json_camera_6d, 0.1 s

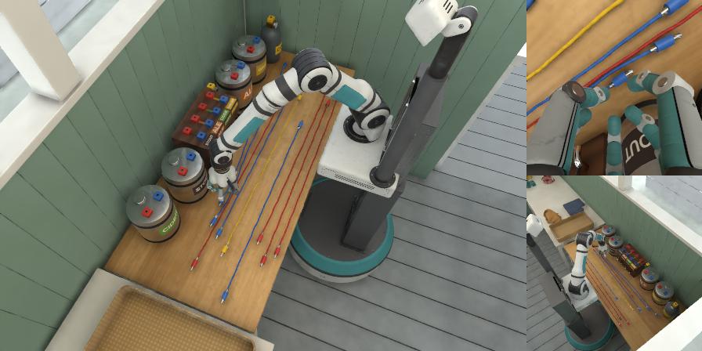R -159 50 1483, -6 53 85, -93 -34 15, 29, tips 0 -22 147, 37 -12 147, 13 18 147, -13 18 147, -37 -12 147. Base. Camera 1395, 0 -51 -86
{"arm": {"position": [-0.159, 0.050, 1.483], "rotation": [-0.368, 0.777, -0.510, -0.928, -0.342, 0.149], "gripper": 0.029, "thumb": [0.000, -0.022, 0.147], "index": [0.037, -0.012, 0.147], "middle": [0.013, 0.018, 0.147], "ring": [-0.013, 0.018, 0.147], "little": [-0.037, -0.012, 0.147]}, "base": [0.000, 0.000, 0.000]}

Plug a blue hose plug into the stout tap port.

{"arm": {"position": [-0.158, 0.050, 1.482], "rotation": [-0.370, 0.775, -0.511, -0.927, -0.345, 0.148], "gripper": 0.029, "thumb": [0.000, -0.023, 0.147], "index": [0.037, -0.012, 0.147], "middle": [0.013, 0.018, 0.147], "ring": [-0.013, 0.019, 0.147], "little": [-0.037, -0.012, 0.147]}, "base": [0.000, 0.000, 0.000]}
